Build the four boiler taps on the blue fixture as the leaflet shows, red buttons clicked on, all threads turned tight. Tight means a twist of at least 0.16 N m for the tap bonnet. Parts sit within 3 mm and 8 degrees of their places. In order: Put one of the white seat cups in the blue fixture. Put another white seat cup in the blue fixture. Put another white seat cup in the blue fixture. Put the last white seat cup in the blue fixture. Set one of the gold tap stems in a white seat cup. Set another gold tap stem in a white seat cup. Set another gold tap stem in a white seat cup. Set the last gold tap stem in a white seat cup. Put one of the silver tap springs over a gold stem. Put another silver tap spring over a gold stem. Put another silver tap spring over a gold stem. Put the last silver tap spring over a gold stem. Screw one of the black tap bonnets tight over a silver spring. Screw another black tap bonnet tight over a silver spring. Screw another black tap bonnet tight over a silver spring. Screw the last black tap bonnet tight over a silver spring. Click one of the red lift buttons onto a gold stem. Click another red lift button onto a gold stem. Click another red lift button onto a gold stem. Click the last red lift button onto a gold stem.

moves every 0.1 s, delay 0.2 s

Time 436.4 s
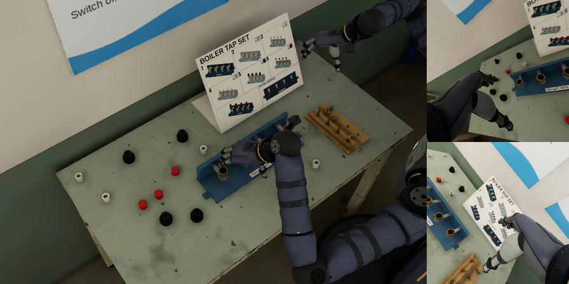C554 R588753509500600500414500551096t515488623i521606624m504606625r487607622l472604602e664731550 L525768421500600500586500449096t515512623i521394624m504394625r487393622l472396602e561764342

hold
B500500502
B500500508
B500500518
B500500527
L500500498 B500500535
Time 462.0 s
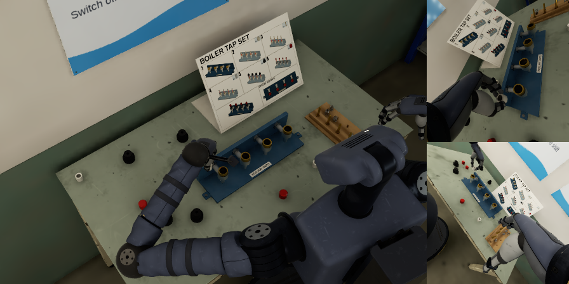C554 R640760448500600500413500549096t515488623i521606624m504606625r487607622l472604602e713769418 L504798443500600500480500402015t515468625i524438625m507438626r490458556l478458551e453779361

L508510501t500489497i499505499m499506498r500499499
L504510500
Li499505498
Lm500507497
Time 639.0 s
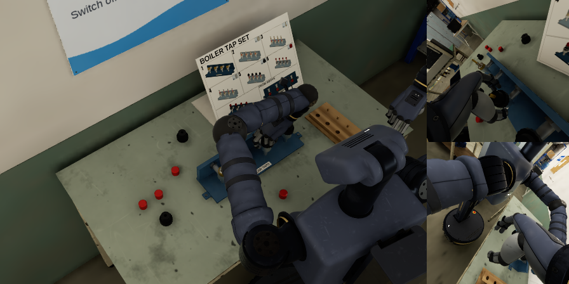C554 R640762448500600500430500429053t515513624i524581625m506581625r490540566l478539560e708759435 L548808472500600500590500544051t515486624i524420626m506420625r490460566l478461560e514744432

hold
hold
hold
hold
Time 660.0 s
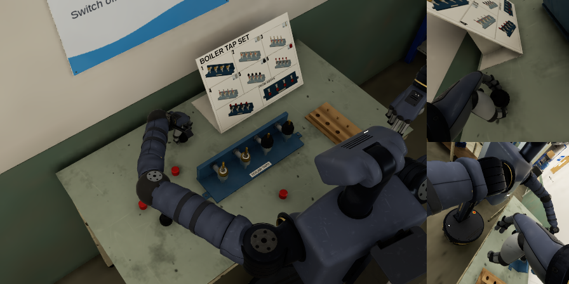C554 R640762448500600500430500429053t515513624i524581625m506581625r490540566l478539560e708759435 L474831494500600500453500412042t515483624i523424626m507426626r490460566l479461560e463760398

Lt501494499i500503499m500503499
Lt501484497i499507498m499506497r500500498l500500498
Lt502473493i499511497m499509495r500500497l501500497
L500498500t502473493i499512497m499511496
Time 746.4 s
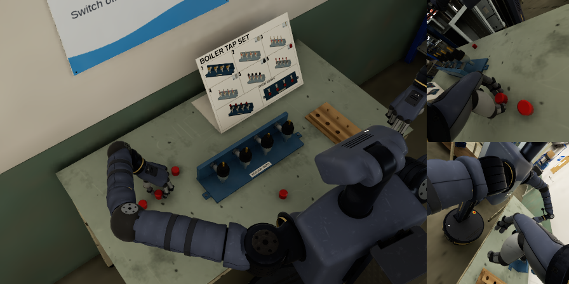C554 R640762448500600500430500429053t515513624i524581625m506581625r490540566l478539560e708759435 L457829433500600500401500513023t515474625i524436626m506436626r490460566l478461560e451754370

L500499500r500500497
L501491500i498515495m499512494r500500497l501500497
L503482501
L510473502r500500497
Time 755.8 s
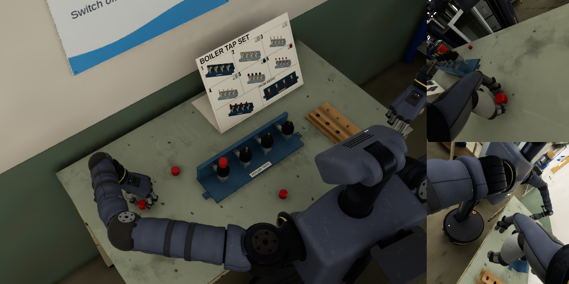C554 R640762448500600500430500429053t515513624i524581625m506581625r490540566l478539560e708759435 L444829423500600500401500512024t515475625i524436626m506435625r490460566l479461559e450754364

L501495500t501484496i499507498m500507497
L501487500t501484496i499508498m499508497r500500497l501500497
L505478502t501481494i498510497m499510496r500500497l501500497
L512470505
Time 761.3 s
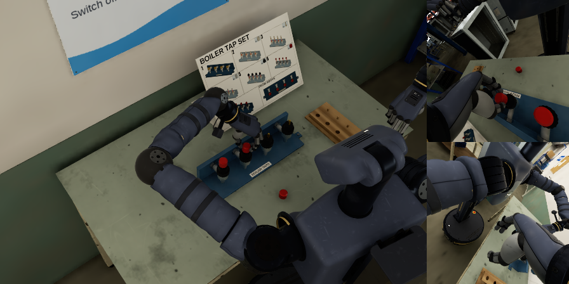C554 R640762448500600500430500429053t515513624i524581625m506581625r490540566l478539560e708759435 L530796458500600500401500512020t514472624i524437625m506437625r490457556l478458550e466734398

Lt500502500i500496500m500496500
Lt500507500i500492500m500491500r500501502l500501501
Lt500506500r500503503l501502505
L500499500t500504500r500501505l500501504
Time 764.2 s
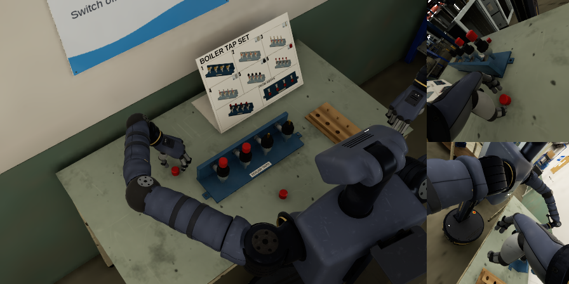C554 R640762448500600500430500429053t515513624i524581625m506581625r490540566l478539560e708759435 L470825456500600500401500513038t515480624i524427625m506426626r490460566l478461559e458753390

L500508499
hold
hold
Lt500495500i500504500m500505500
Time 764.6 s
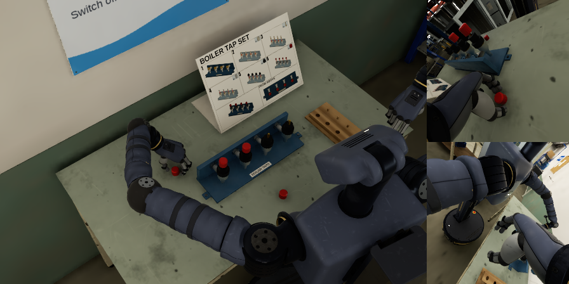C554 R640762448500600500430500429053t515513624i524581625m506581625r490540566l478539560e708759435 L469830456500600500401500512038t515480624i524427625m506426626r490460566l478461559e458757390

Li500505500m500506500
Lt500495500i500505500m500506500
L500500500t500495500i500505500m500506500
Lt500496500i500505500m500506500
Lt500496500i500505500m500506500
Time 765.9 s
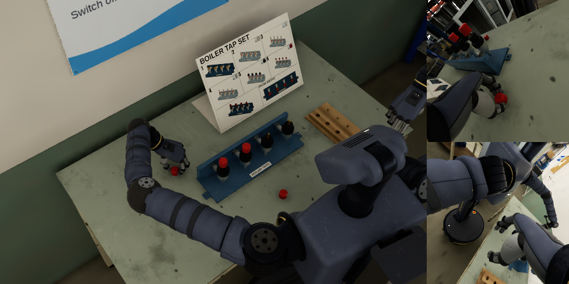C554 R640762448500600500430500429053t515513624i524581625m506581625r490540566l478539560e708759435 L469829456500600500401500512020t515472624i524437625m506437625r490460564l479461557e458757390

L519464503r500500497l500500498
L531459506m500510496r500500497l500500498
L541458509
L548459510e506478507
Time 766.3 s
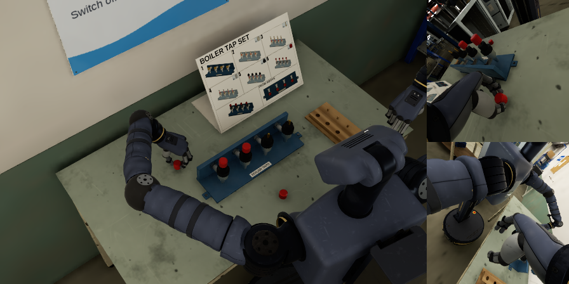C554 R640762448500600500430500429053t515513624i524581625m506581625r490540566l478539560e708759435 L474818457500600500401500513020t515472624i524437625m506437625r491460561l479460554e457750389

L550461510r499499498l500499499e509476511
L552464511
L553467511t502478493i499510497m499511496l500499499
L556472511r500499499l500499499e516484520
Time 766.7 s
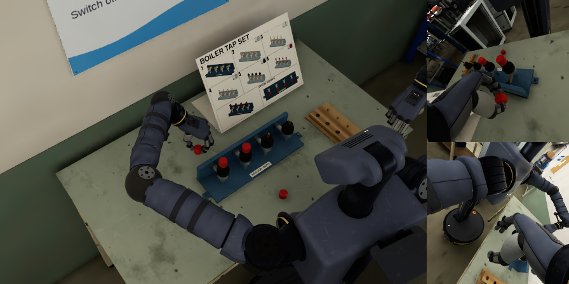C554 R640762448500600500430500429053t515513624i524581625m506581625r490540566l478539560e708759435 L493801461500600500401500513020t515472624i524437625m506437625r490460558l479460553e460740391

L558478512e519483521
L560485513t501480494i498509497m500510496r500498499e522488525
L561490513e522499527
L557496512t501477492i498510496m500511495
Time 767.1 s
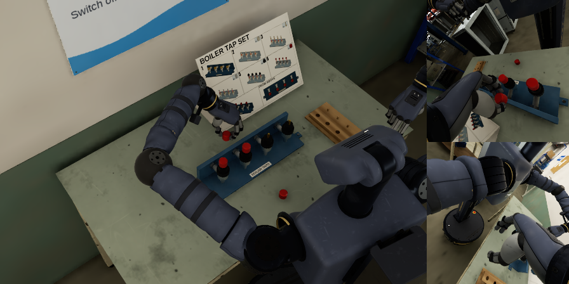C554 R640762448500600500430500429053t515513624i524581625m506581625r490540566l478539560e708759435 L517789465500600500401500513019t515472624i524437625m505437626r490459557l478459551e467733399

L551501510t501479493i499509497m500510496
L538506508t502477492i499510497m500511495
L525509505t502478493
L512511503t502477493
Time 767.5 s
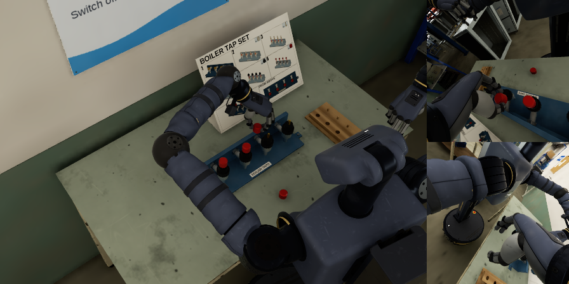C554 R640762448500600500430500429053t515513624i524581625m506581625r490540566l478539560e708759435 L541786470500600500401500513019t515472624i524437625m506437626r490457556l478458551e477733410

L505511501e502504503
L501508500e501501501
L500503499
hold
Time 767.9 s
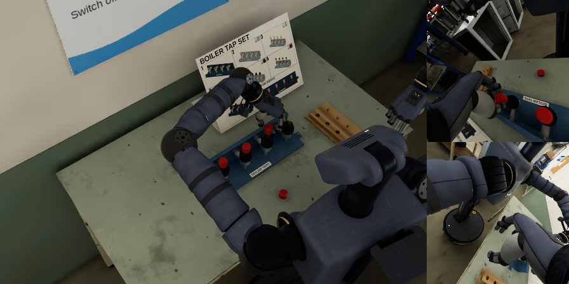C554 R640762448500600500430500429053t515513624i524581625m506581625r490540566l478539560e708759435 L548791472500600500401500512019t515472624i524437625m506437626r490457556l478458551e480735414

hold
hold
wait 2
L500502500
L501503500
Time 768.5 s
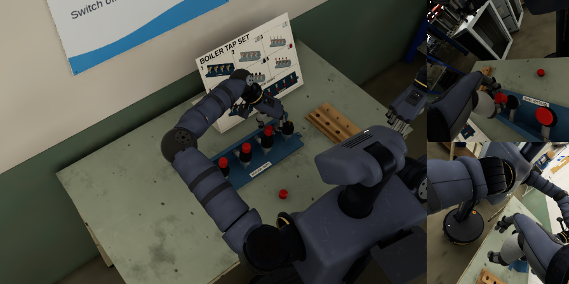C554 R640762448500600500430500429053t515513624i524581625m506581625r490540566l478539560e708759435 L548792472500600500401500513019t515472624i524437625m506437626r490457556l478458551e480735414

L501505499
L500505499
L499505500
L500505500
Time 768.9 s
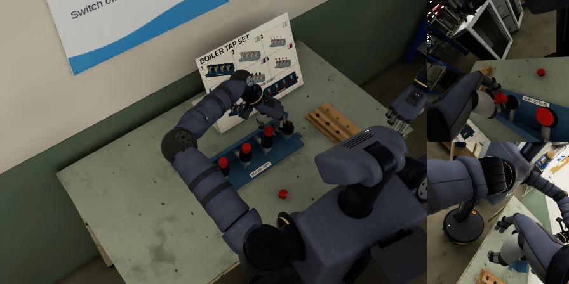C554 R640762448500600500430500429053t515513624i524581625m506581625r490540566l478539560e708759435 L549793472500600500401500513019t515472624i524437625m506437626r490457556l478458551e480736414

L500506500
L500506500
L500506500
L500505500
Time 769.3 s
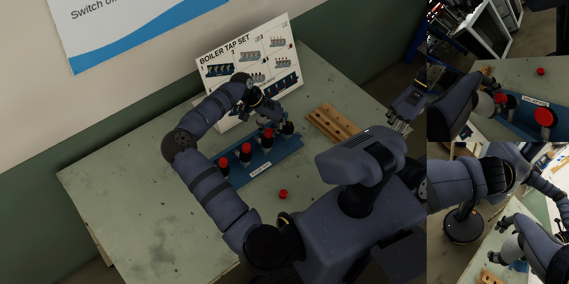C554 R640762448500600500430500429053t515513624i524581625m506581625r490540566l478539560e708759435 L549795472500600500401500513019t515471624i524437625m506437626r490457556l478458551e480737415

L500506499t502476491i498511496m499512495
L499507500t503473490i498513496m499514495
Lt503472489m499514494
L499505500
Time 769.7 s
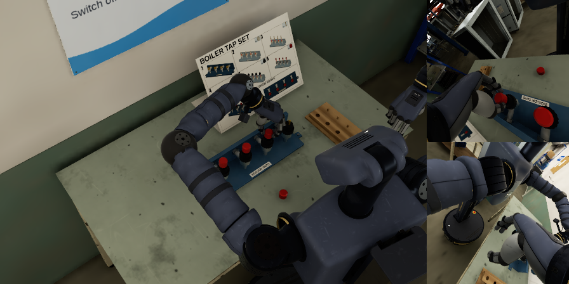C554 R640762448500600500430500429053t515513624i524581625m506581625r490540566l478539560e708759435 L549796472500600500401500512019t515472624i524437625m506437625r490457556l478458551e480738415

L499503500
L499500500
L499498500
L499496500
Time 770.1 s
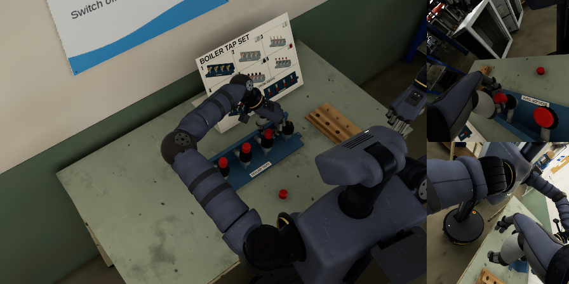C554 R640762448500600500430500429053t515513624i524581625m506581625r490540566l478539560e708759435 L549797472500600500401500513019t515471624i525437625m505437625r490457556l478458551e480738415

L500496500t502480494i498510497m501510496r500499499e502493500
Lm501511496e501496500
Lt502477492i497512496m500512495
Lt502473490i497513495m499513494
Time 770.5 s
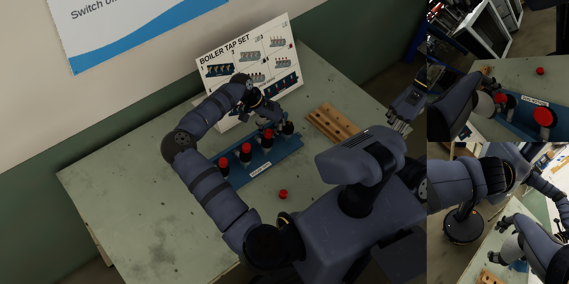C554 R640762448500600500430500429053t515513624i524581625m506581625r490540566l478539560e708759435 L548796472500600500401500513019t515471624i525437625m505437625r490457556l478458551e480737415

Lt501478493i498510497m499511496
Lt501493498i500504499m500504499
L500499500t500501500i501499500m501499500
Lt500503500i500498500m501498500
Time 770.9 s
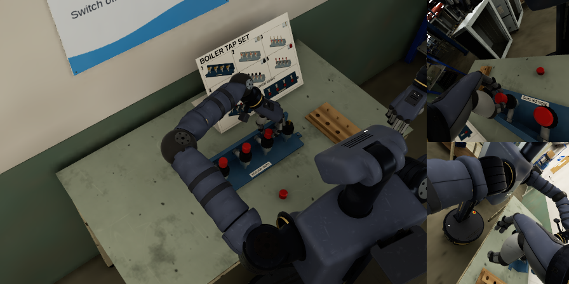C554 R640762448500600500430500429053t515513624i524581625m506581625r490540566l478539560e708759435 L549796472500600500401500513019t515471624i524437625m506437626r490457556l478458551e480737415

L500500499t500503500i500497500m501497500
Lt500504500i500496500m500496500
Lt500507500i500492500m500492499r500502504l500500503
Lt500505500i499493500l500501503
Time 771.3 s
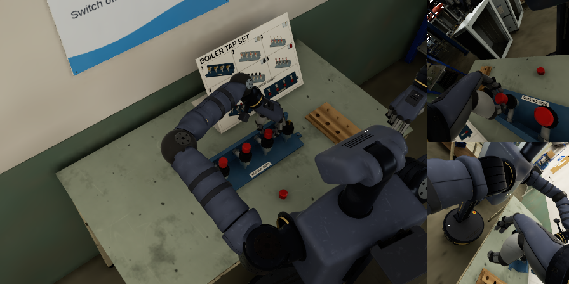C554 R640762448500600500430500429053t515513624i524581625m506581625r490540566l478539560e708759435 L549796472500600500401500513025t515475624i525435626m507434626r490457556l478458551e480737415

L500499500t500503500r500502507l501502506
L500493499
L501487497r500500502l500500503
L502488492r500500502l500500502
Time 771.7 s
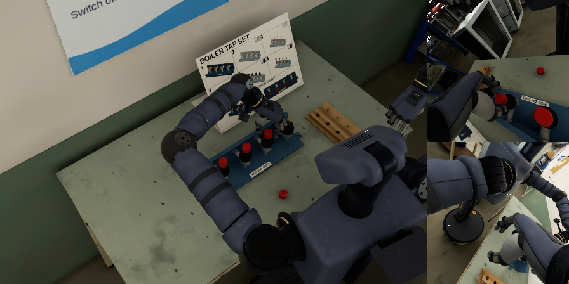C554 R640762448500600500430500429053t515513624i524581625m506581625r490540566l478539560e708759435 L549796472500600500401500512038t515480624i524427626m507427625r490459560l478460554e480737415

L504494486t500499500r500500502l500500502e496491494
L508505476e492494491
L511516467r500500502e489498489
L514528458l500501501e487502488
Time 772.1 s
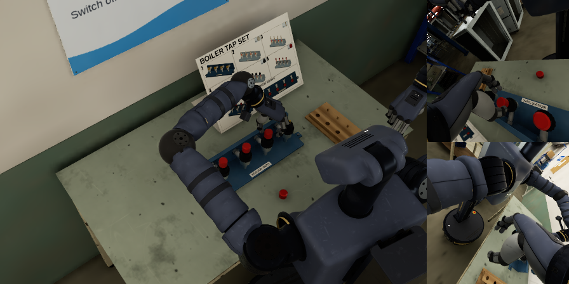C554 R640762448500600500430500429053t515513624i524581625m506581625r490540566l478539560e708759435 L550792467500600500401500513038t515480624i524427626m507426625r490459564l478460559e478734412

L516535452r500501501e488506490
L517539450e491506493
L515539452e496506497
L513537461e499506501
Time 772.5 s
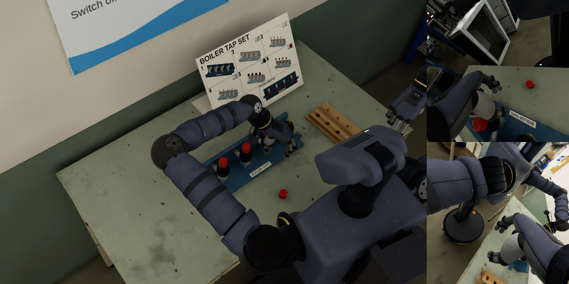C554 R640762448500600500430500429053t515513624i524581625m506581625r490540566l478539560e708759435 L555802452500600500401500513038t515480624i524427626m507426625r490459566l478461560e474735408

L509533472e502507504
L505525484
L502518493
L501509498
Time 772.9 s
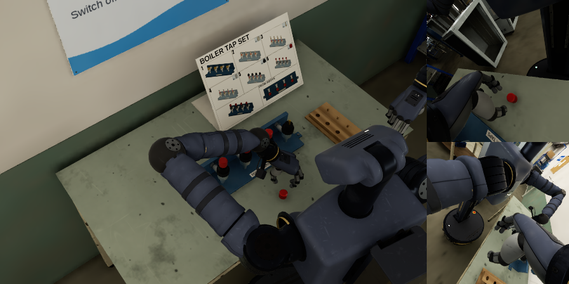C554 R640762448500600500430500429053t515513624i524581625m506581625r490540566l478539560e708759435 L561818435500600500401500512038t515479624i524427626m507426625r490460566l478461560e473737408

L500503500
hold
hold
hold
L500507500
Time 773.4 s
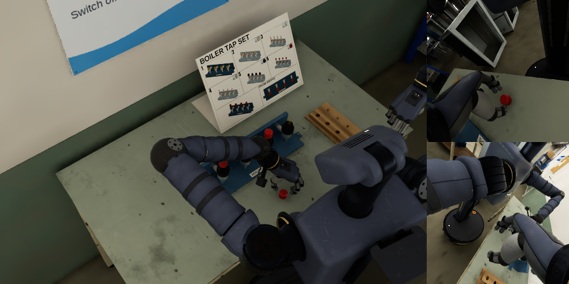C554 R640762448500600500430500429053t515513624i524581625m506581625r490540566l478539560e708759435 L561823433500600500401500513038t515479624i524427626m507426625r490460566l478461560e474739409

L500514500
L500516500
L500514500
L501508499
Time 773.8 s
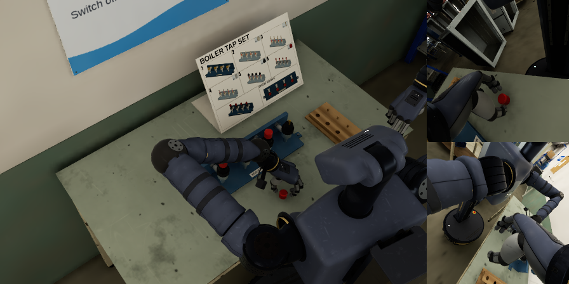C554 R640762448500600500430500429053t515513624i524581625m506581625r490540566l478539560e708759435 L561826433500600500401500512038t515479624i524427626m507426625r490460566l478461560e474741410

Le501498501
L500500500
hold
Lt500496500i500505500m500504500
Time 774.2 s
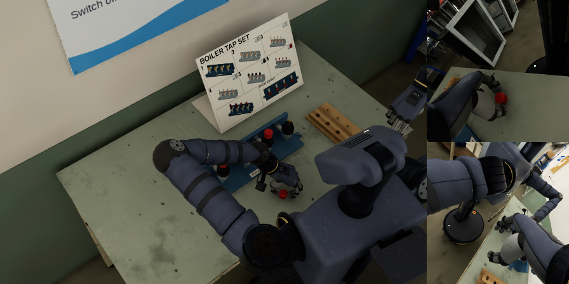C554 R640762448500600500430500429053t515513624i524581625m506581625r490540566l478539560e708759435 L561829433500600500401500512038t515479624i524427626m507426625r490460566l478461560e474743411

Lt500495500i500506500m500505500
Li500506500
Lt500496500i500506500m500505500
Lt500496500i500506500m500505500
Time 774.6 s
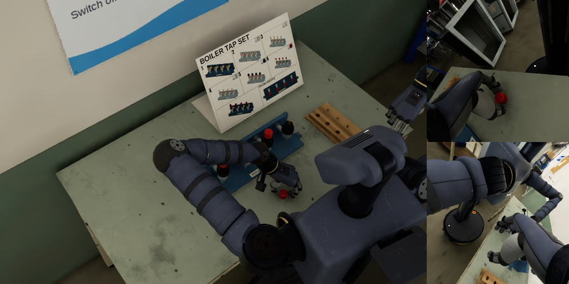C554 R640762448500600500430500429053t515513624i524581625m506581625r490540566l478539560e708759435 L561829433500600500401500513030t515476624i524431626m507430625r490460566l478461560e475743411

Lt500496500i500506500m500505500
Lt500501500i500501499m500505500
Lt500501500m500505500
Lt501493498i499505498m499502499
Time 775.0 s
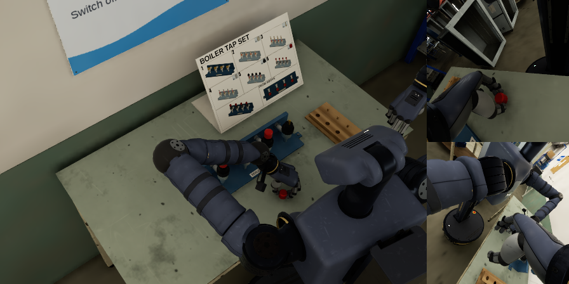C554 R640762448500600500430500429053t515513624i524581625m506581625r490540566l478539560e708759435 L561829433500600500401500513023t515474625i524436626m507435625r490460566l478461560e475743411

Lt502481495i498510498m499505497r500499498l501499498
L500499500t502480495r500500497
L500491500t502479494i498511497m500507497l501499497
L500482502t502479494i498513496m500508497r500500497l501500497
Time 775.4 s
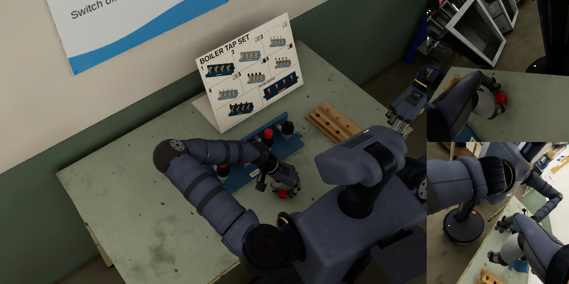C554 R640762448500600500430500429053t515513624i524581625m506581625r490540566l478539560e708759435 L561829433500600500401500513020t515473624i524437625m506437625r490460565l479461559e475743411

L501473509r500500497e500488497
L502468519t502479493r500500497l500500498e503488500
L504464533t503478493r500500497l500500498e508491505
L505463545i498514495m500509496l500500498e514493511
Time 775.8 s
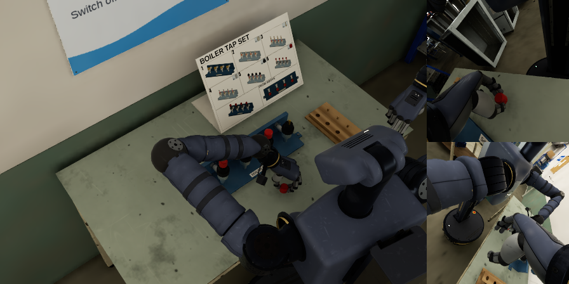C554 R640762448500600500430500429053t515513624i524581625m506581625r490540566l478539560e708759435 L562821436500600500401500513020t514472624i524437626m506437625r490460561l479460556e474740410

L505463551t503477492r500499497l500499498e518496515
L505465553l500499498e522497518
L506466553t503474491i498515495m499511496l500499498e526498520
L506466553t504472490i497516494m499512495r499499499e528503521
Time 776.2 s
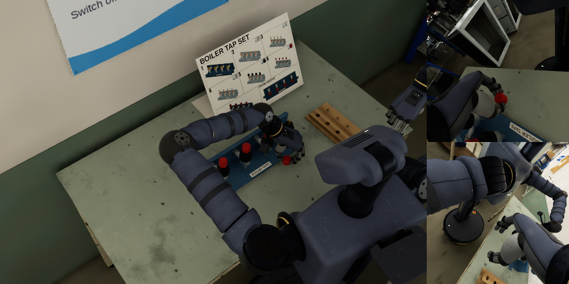C554 R640762448500600500430500429053t515513624i524581625m506581625r490540566l478539560e708759435 L564805455500600500401500513019t514472624i524437626m507437625r490459558l479460553e479736414

L505470549l500499499e530508522
L504475544r499499499e531506520
L503485534m499511495r500499499e527502515
L502494524
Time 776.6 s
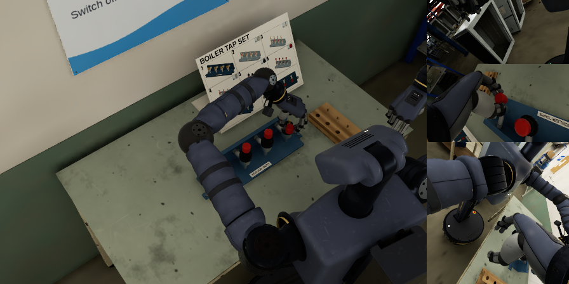C554 R640762448500600500430500429053t515513624i524581625m506581625r490540566l478539560e708759435 L566792477500600499401500513019t514472624i524438626m506437625r490458557l478459551e491738422

L501503514
L501508507
L500508502
hold
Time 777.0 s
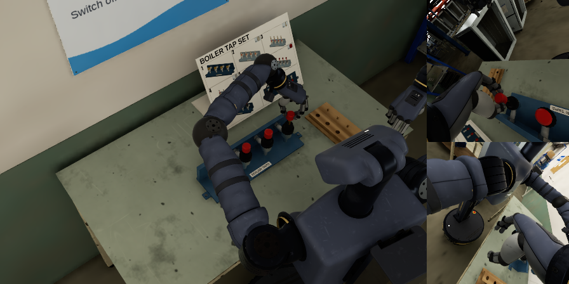C554 R640762448500600500430500429053t515513624i524581625m506581625r490540566l478539560e708759435 L567790486500600500401500513019t514472624i523438626m506437625r490458556l478458551e500739427

hold
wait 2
L500501499
L500503499
L500505499
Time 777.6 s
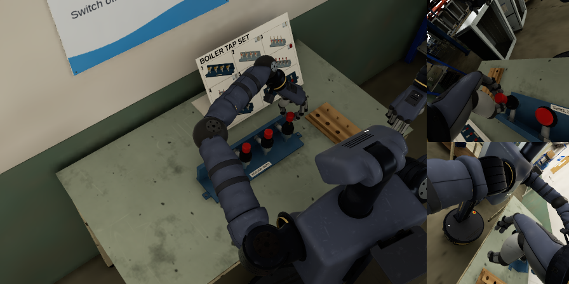C554 R640762448500600500430500429053t515513624i524581625m506581625r490540566l478539560e708759435 L567791486500600500401500513019t514472624i523438626m506437625r490458556l478458551e500740427

L500505499
L500505499
L500506499
L500506500
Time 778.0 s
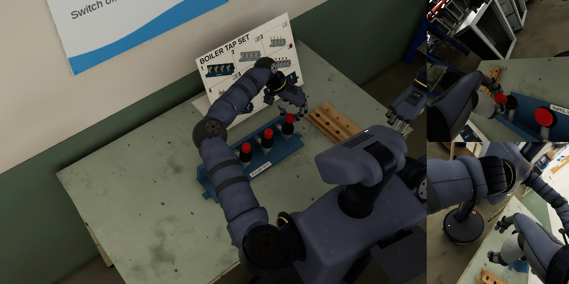C554 R640762448500600500430500429053t515513624i524581625m506581625r490540566l478539560e708759435 L567793486500600500401500513019t514472624i523438626m506437625r490458556l478458551e500741427

L500506500
L500506500
L500505500i498517494m500510496r500499500
L499505500
